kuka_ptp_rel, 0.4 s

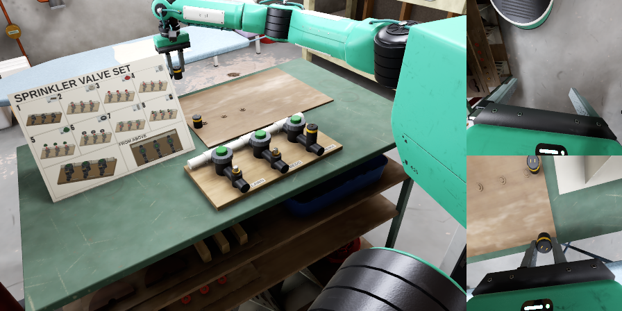R joints 79 76 -66 49 -101 97 -128, 507 -823 151, 2 0 -100, 98 18 2, 29. L joints 104 59 -87 115 103 -100 58, 500 285 240, 0 0 -100, 0 100 0, 110. Torso joints 516. Base. Camera 575 344 629, -16 -78 -61, -96 26 -8

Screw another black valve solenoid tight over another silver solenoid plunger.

R: PTP_REL {A1 0.49, A2 -0.06, A3 0.11, A4 -0.13, A5 -0.26, A6 0.58, A7 -1.21}
R: GRIP(20.9)
